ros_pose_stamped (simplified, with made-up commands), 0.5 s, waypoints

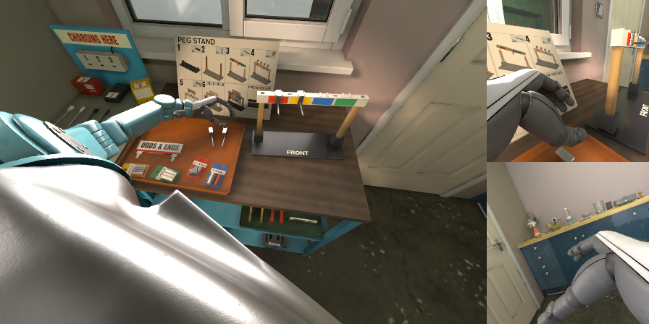R 233 -493 100, 93 16 -34, 25 -93 25, 96, tips 15 -12 123, 21 106 124, 4 106 125. L 502 429 98, 29 -72 -64, -94 -8 -33, 41, tips 15 -19 125, 21 -74 126, 4 -75 125. Base. Head 38 55. Camera 108 44 602, 45 35 -82, 62 -79 0
right_pose: {position: {x: 0.2328, y: -0.4931, z: 0.1004}, orientation: {x: 0.798, y: 0.179, z: 0.575, w: 0.030}}
right_gripper: {position: 0.0960}
right_thumb: {thumb_x: 0.0150, thumb_y: -0.0120, thumb_z: 0.1231}
right_index: {index_x: 0.0212, index_y: 0.1056, index_z: 0.1243}
right_middle: {middle_x: 0.0040, middle_y: 0.1063, middle_z: 0.1253}
left_pose: {position: {x: 0.5016, y: 0.4289, z: 0.0983}, orientation: {x: 0.618, y: -0.661, z: 0.396, w: 0.155}}
left_gripper: {position: 0.0408}
left_thumb: {thumb_x: 0.0152, thumb_y: -0.0187, thumb_z: 0.1247}
left_index: {index_x: 0.0214, index_y: -0.0745, index_z: 0.1259}
left_middle: {middle_x: 0.0038, middle_y: -0.0745, middle_z: 0.1255}
base: {forward: 0.0000, left: 0.0000, turn_left: 0.000}
head: {pan: 0.664, tilt: 0.968}

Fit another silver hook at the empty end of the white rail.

right_pose: {position: {x: 0.2323, y: -0.4931, z: 0.1004}, orientation: {x: 0.798, y: 0.179, z: 0.575, w: 0.031}}
left_pose: {position: {x: 0.4938, y: 0.4522, z: 0.0788}, orientation: {x: 0.733, y: -0.537, z: 0.368, w: 0.197}}
left_gripper: {position: 0.0411}
left_thumb: {thumb_x: 0.0151, thumb_y: -0.0187, thumb_z: 0.1248}
left_index: {index_x: 0.0215, index_y: -0.0744, index_z: 0.1259}
left_middle: {middle_x: 0.0039, middle_y: -0.0748, middle_z: 0.1254}
base: {forward: 0.0000, left: -0.0001, turn_left: 0.000}
head: {pan: 0.662, tilt: 0.967}
